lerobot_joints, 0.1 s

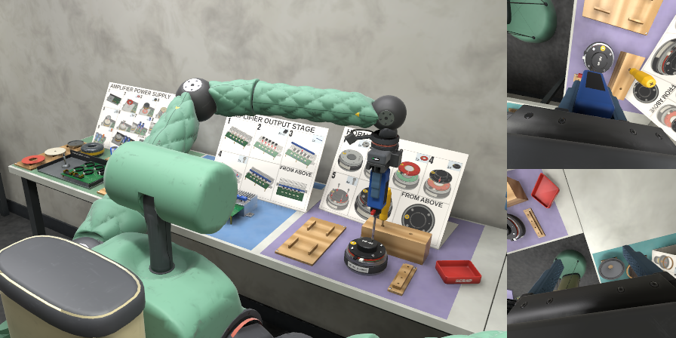R joints 155 65 -132 102 -64 103 -150, 643 -512 337, 0 0 -100, 0 -100 0, 110. L joints 120 14 -98 91 -62 89 -12, 713 -142 256, 0 0 -100, 100 5 0, 42. Torso joints 452. Camera -435 -538 828, 75 52 -40, 57 -82 0
{"right_j1.pos": 154.7, "right_j2.pos": 65.2, "right_j3.pos": -132.1, "right_j4.pos": 101.9, "right_j5.pos": -63.6, "right_j6.pos": 103.4, "right_j7.pos": -149.7, "right_grip.pos": 100, "left_j1.pos": 119.6, "left_j2.pos": 13.8, "left_j3.pos": -98.4, "left_j4.pos": 90.6, "left_j5.pos": -61.8, "left_j6.pos": 88.9, "left_j7.pos": -12.5, "left_grip.pos": 38, "t1.pos": 452.2}

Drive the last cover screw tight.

{"right_j1.pos": 154.4, "right_j2.pos": 65.1, "right_j3.pos": -132.2, "right_j4.pos": 101.9, "right_j5.pos": -63.7, "right_j6.pos": 103.2, "right_j7.pos": -149.7, "right_grip.pos": 100, "left_j1.pos": 119.1, "left_j2.pos": 15.5, "left_j3.pos": -98.8, "left_j4.pos": 88.2, "left_j5.pos": -62.4, "left_j6.pos": 90.4, "left_j7.pos": -17.4, "left_grip.pos": 29, "t1.pos": 453.2}
